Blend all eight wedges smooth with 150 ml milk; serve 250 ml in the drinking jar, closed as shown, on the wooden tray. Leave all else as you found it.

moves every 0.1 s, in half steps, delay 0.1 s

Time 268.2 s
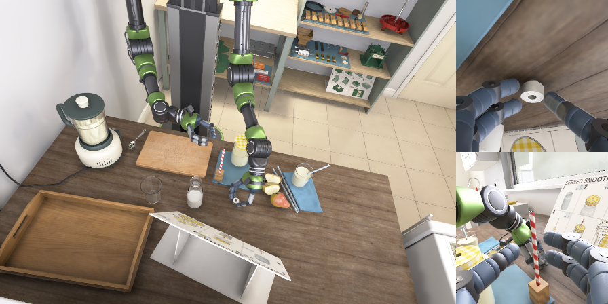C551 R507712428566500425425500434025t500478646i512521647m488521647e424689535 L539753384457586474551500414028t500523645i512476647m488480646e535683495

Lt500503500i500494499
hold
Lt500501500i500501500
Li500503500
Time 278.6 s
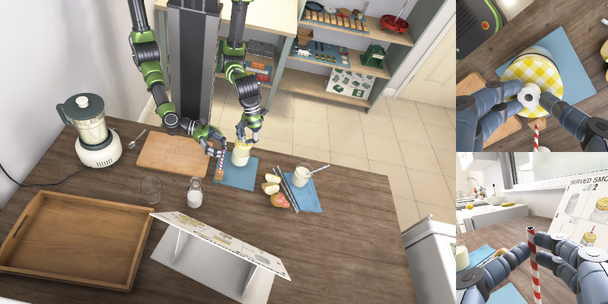C551 R520712412567500425425500433003t500490645i512510647m488510646e434683516 L544717436495600505565507424016t500516644i512481646m488484647e528690527

Lt500508501i500494500m500493500
Rt500510496i500490495 Lt500510501i500496500
Lt500510501i500499500
Lt500509502i500501500
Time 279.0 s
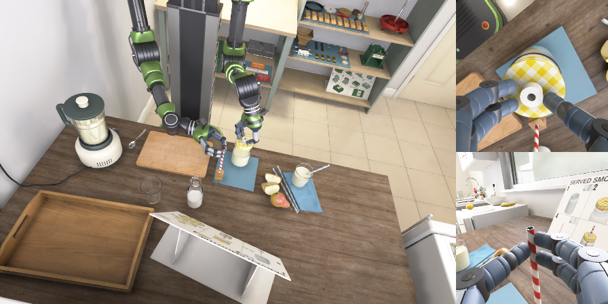C551 R520712413567500425425500433003t500490645i512510646m488510646e434683516 L544717436495600505565507424027t500521644i512476646m488478647e528690527

L500502500t500507502
Lt500506502
R501496502
R501486502
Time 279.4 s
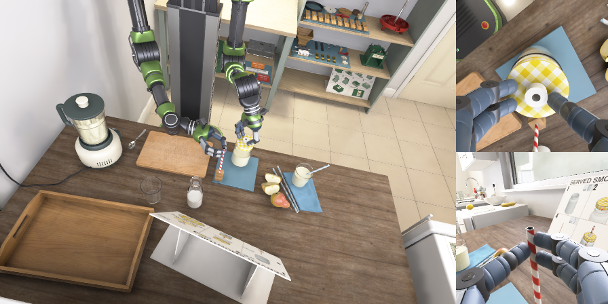C551 R520712413567500425425500433003t500490645i512510646m488510646e434683516 L544717435495600505565507424031t500525645i512477646m488477647e528690527

R499474503 L499502503
R498466501 L499488503
R498462501 L498474507
R498460501 L489468518t500502501
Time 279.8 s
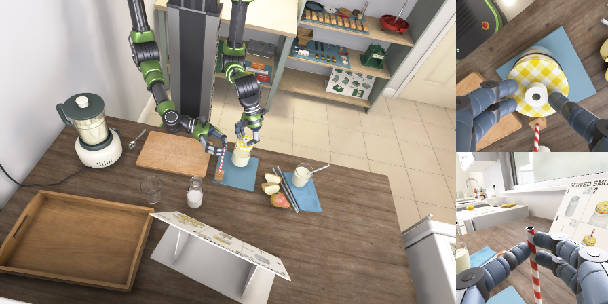C551 R520708412567500425425500433003t500490645i512510646m488510646e433684517 L544716436495600505565507424034t500528646i512477646m488477647e528690526

R499458503 L478474530t500497500
R499456504 L474490536t500496499
R499454504 L476506531t500496499
R499454503 L486516521
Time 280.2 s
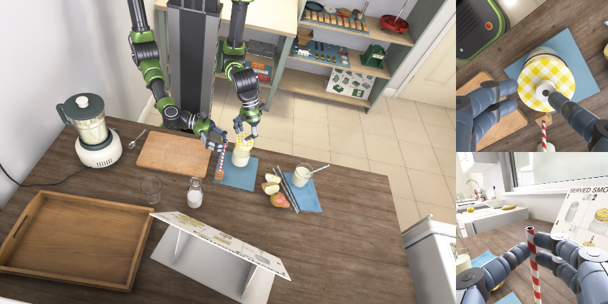C551 R520703412567500425425500433003t500490645i512510646m488510646e433684518 L541713439495600505565507424032t500526646i512477646m488477647e527691529

R499452503 L491522511
R498454501 L496526508
R498454501 L496532506
R498466501 Lt500499501
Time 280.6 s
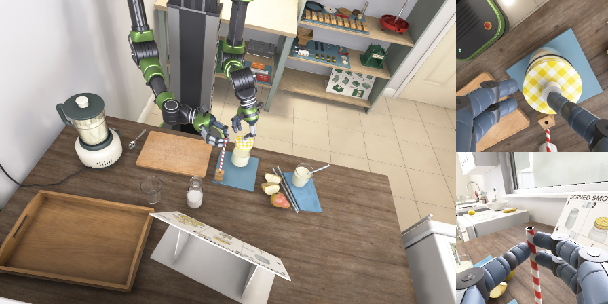C551 R520695413567500425425500433003t500490645i512510646m488510646e432685520 L541714440496600503565505424031t500525645i512477646m488477647e527690532

L496526508t500499501
L496516508
L496506508t500499502
L496504508
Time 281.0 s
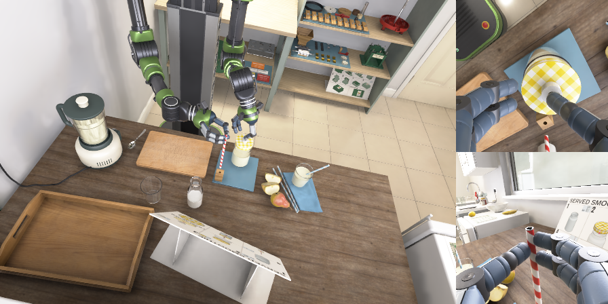C551 R520692413567500425425500433003t500490645i512510646m488510646e432685520 L540714440496600502565504424031t500525645i512477646m488477647e527691532

hold
Lt500498501
hold
hold
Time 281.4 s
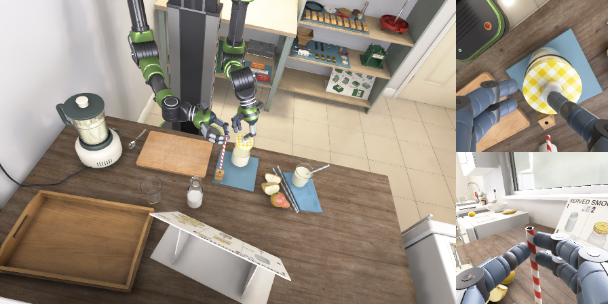C551 R520692413567500425425500433003t500490645i512510646m488510646e432685520 L540714441496600503565505424031t500525646i512477646m488477647e527691532

Lt500497500
R501496502 L497506505
R499476503 L497488505
R499448503 L499464504
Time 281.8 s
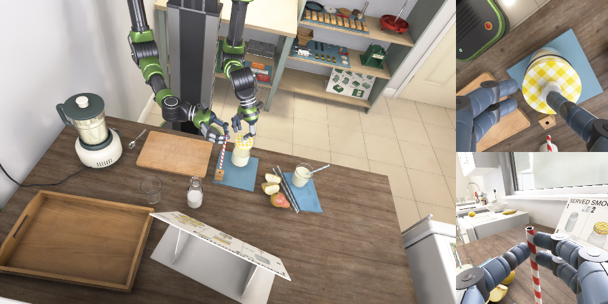C551 R520692413567500425425500433003t500490645i512510646m488510646e432685520 L540714441495600504565506424030t500524646i512477646m488477647e527691532

R502412506500498500500 L509438508499500504500
R509386514 L523420513496500508500t500501500
R528390535 L559432533489502516500
R548410558 L593454552478504524500
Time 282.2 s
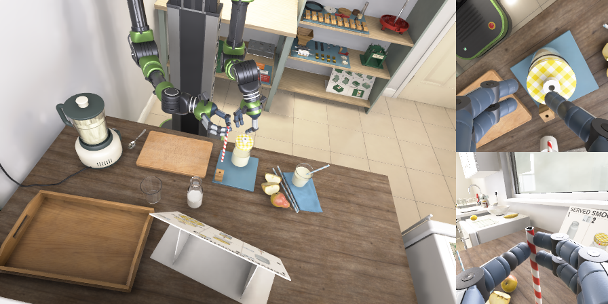C551 R521677414567500426426500433003t500490645i512510646m488510646e432685521 L543704442491600503564507424029t500523646i512477646m488477647e528691529

R568446579 L612484564469502527500t500501499
R578474590 L611502569463498527500
R582496595 L591512559465494522500
R579504592 L566512546471492516500
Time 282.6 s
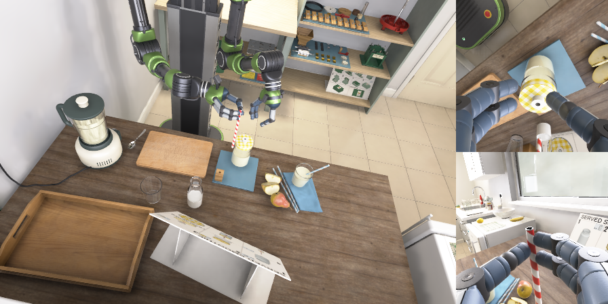C551 R531671425567500426426500433003t500490645i512510646m488510646e433686524 L558702451478597488563505422030t500524645i512477646m488477647e525690536

R566506579499498498500 L538508527482492508500
R552506563
R532502540
hold
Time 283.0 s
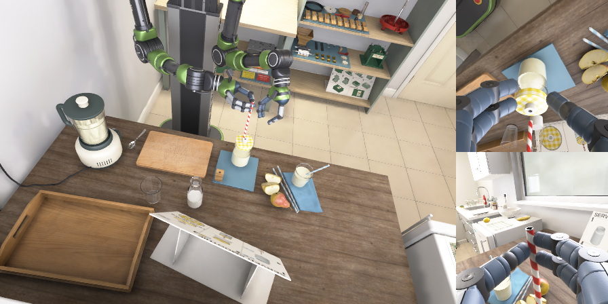C551 R541672436567500426426500433003t500490645i512510646m488510646e435687529 L565704455474594478565500424030t500524645i512477646m488477647e520690541

hold
hold
hold
hold
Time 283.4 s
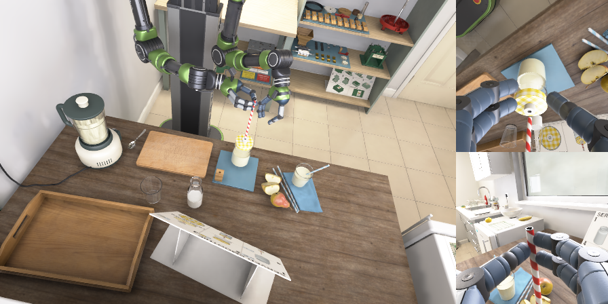C551 R543672438568500426426500432003t500490645i512510646m488510646e435687530 L565704455474594477566500425030t500524645i512477646m488477647e519690541

R499506503502498499500i500491497m500491496
R501512502504498499500
R499512503504498499500
hold
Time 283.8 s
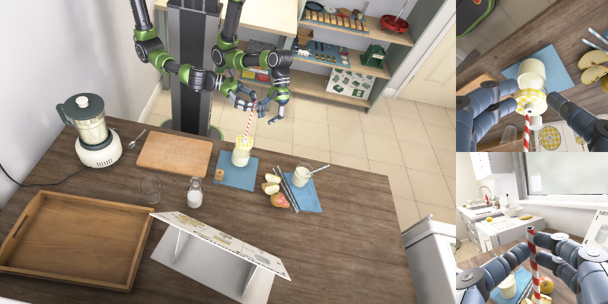C551 R543673438568501427427502432003t500490645i512510646m488510646e435687530 L565704455474594477566500425030t500524645i512477646m488477647e519690541

hold
hold
R499498503
hold
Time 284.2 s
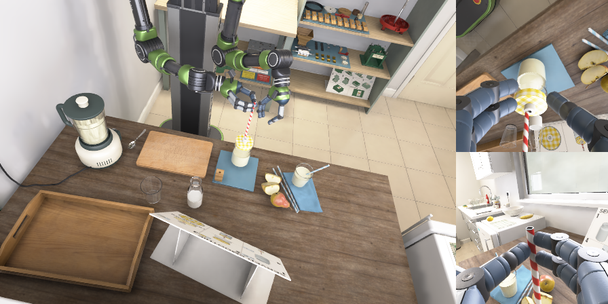C551 R543674438568501427427502432003t500490645i512510646m488510646e435687530 L565704455474594477566500425030t500524645i512477646m488477647e519690541

hold
R499500498
R501502496
R502504493
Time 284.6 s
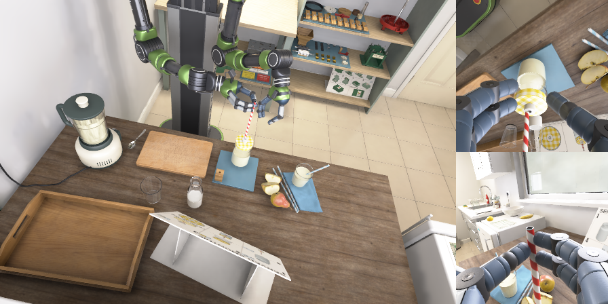C551 R543674438568501427427502432003t500490645i512510646m488510646e435687530 L565704455474594477566500425030t500524645i512477646m488477647e519690541

R503506495
R501508497
R498510501
R498510501
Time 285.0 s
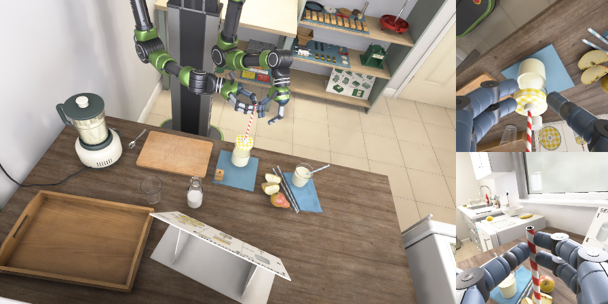C551 R544675436568501427427502432003t500490645i512510647m488510646e435687529 L565704455474594477566500425030t500524645i512477646m488477647e519690541

R499498503
hold
hold
R499498503
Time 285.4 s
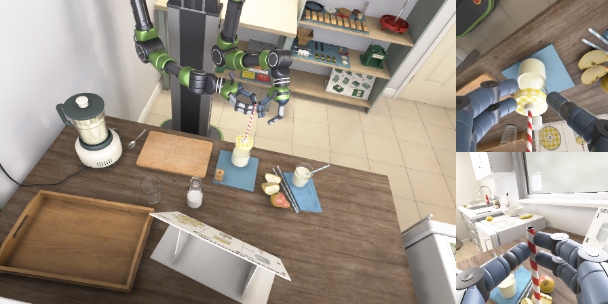C551 R544675436568501427427502432003t500490645i512510647m488510646e436687529 L565704455474594477566500425030t500524645i512477646m488477647e519690541

hold
hold
R494494508497500499500
R492492513495500497500
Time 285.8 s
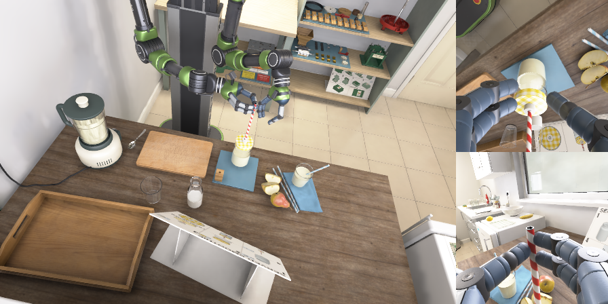C551 R544675436568501427427502432003t500490645i512510647m488510646e436687529 L565704455474594477566500425030t500524645i512477646m488477647e519690541

R492492513
hold
R496496506497500499500
hold
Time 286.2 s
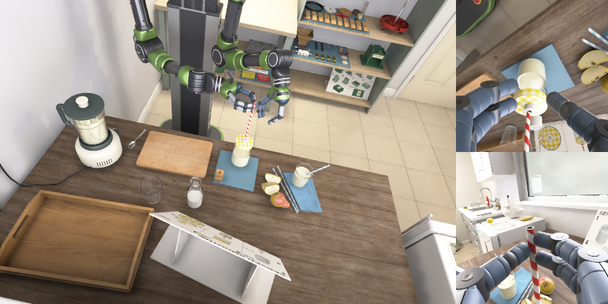C551 R543674438568499427427501432003t500490645i512510647m488510646e434687530 L565704455474594477566500425030t500524645i512477646m488477647e519690541

hold
R499498503
hold
R500502500
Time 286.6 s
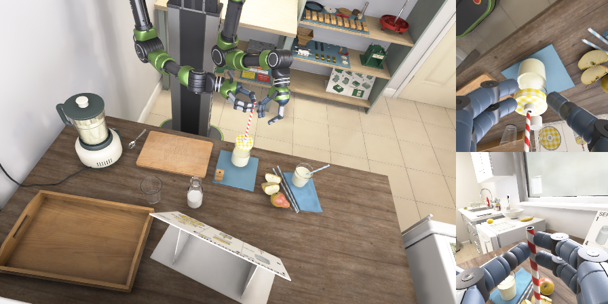C551 R543674438568498427427501432003t500490645i512510647m488510646e434687530 L565704455474594477566500425030t500524645i512477646m488477647e519690541

R502504499
R500508500
R500510500
R499512503
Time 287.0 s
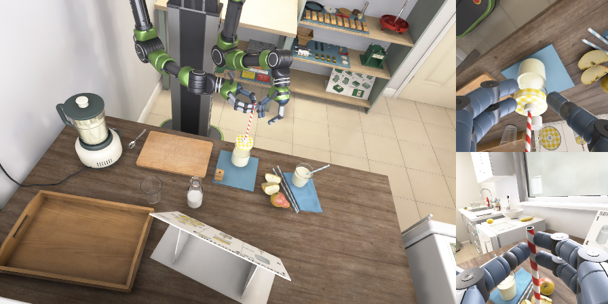C551 R543675437568498427427501432003t500490645i512510647m488510646e435687530 L565704455474594477566500425030t500524645i512477646m488477647e519690541

R499512503
R499508503
hold
hold
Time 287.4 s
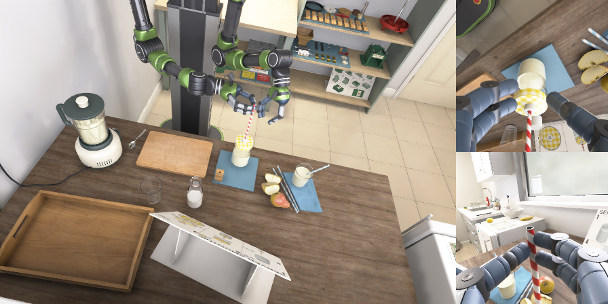C551 R543677437568498427427501432003t500490645i512510647m488510646e435687530 L565704455474594477566500425030t500524645i512477646m488477647e519690541

hold
Ri500490496m500491497
hold
R497502503
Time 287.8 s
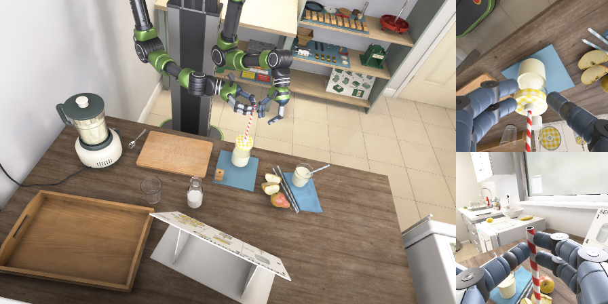C551 R543677437568498427427501432003t500490645i512510646m488510646e435687530 L565704455474594477566500425030t500524645i512477646m488477647e519690541

R497518503
R497540503
R499558503
R499570503
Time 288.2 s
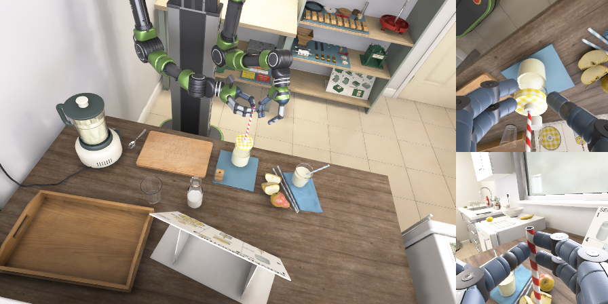C551 R543682438568498427427501432003t500490645i512510646m488510646e434687530 L565704455474594477566500425030t500524645i512477646m488477647e519690541

R499576503
R499578503
R499578503
R499578503
